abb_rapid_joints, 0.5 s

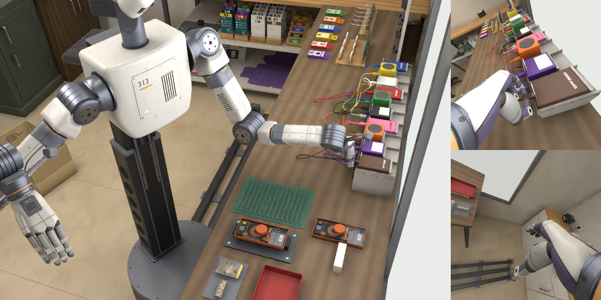R joints -14 59 56 126 75 -102 9, 359 -480 372, 0 0 -100, 100 0 0, 96, tips 15 -12 123, 21 106 124, 4 106 125, -13 107 122, -28 104 102. L joints 25 8 13 84 -38 -103 103, 534 474 95, 27 13 -95, 54 -84 3, 2, tips 17 -34 107, 18 -58 108, 6 -45 63, -10 -43 56, -22 -41 51. Torso joints 788. Base. Camera 1174 -596 1237, -59 47 -66, 67 74 -6
T_ROB_R: MoveAbsJ [-13.8,58.8,56.3,126.0,75.0,-102.0,9.1], vmax, fine, tool0;
T_ROB_R: g_MoveTo 96.0;
T_ROB_R: Set_thumb [15.0,-12.0,123.1];
T_ROB_R: Set_index [21.1,105.6,124.2];
T_ROB_R: Set_middle [4.0,106.3,125.3];
T_ROB_R: Set_ring [-12.5,106.7,121.6];
T_ROB_R: Set_little [-28.1,104.4,102.2];
T_ROB_L: MoveAbsJ [24.8,8.0,12.6,83.6,-37.7,-102.8,102.9], vmax, fine, tool0;
T_ROB_L: g_MoveTo 2.1;
T_ROB_L: Set_thumb [17.0,-34.3,106.5];
T_ROB_L: Set_index [18.3,-57.8,108.3];
T_ROB_L: Set_middle [6.5,-44.9,62.6];
T_ROB_L: Set_ring [-10.0,-43.3,55.5];
T_ROB_L: Set_little [-22.1,-41.5,51.0];
Set_torso [788.3];
Set_base [0.0,0.0,0.0];

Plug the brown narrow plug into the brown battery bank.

T_ROB_R: MoveAbsJ [-13.7,59.1,55.8,126.0,74.9,-101.8,9.4], vmax, fine, tool0;
T_ROB_R: Set_thumb [14.9,-12.0,123.1];
T_ROB_L: MoveAbsJ [26.8,8.0,14.5,81.2,-36.0,-102.0,103.4], vmax, fine, tool0;
T_ROB_L: g_MoveTo 0.0;
T_ROB_L: Set_thumb [22.0,-58.3,90.5];
T_ROB_L: Set_index [24.3,-34.8,91.2];
T_ROB_L: Set_middle [6.4,-44.8,62.6];
T_ROB_L: Set_ring [-10.2,-42.7,56.0];
T_ROB_L: Set_little [-21.1,-41.5,51.1];
Set_base [0.0,-0.1,0.0];
